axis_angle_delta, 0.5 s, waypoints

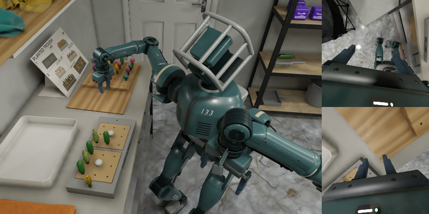R 193 -535 162, -1 -10 -100, -98 -19 3, 41. L 319 260 352, 0 0 -100, 0 -100 0, 110. Base. Camera 727 416 960, -54 -53 -66, -71 70 2

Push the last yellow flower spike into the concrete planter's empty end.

right position: -14.3 -13.8 -1.2; rotation: 0.20 -0.05 -0.98 16.5
left position: 0.0 0.0 0.0
base: 0.0 0.0 0.0
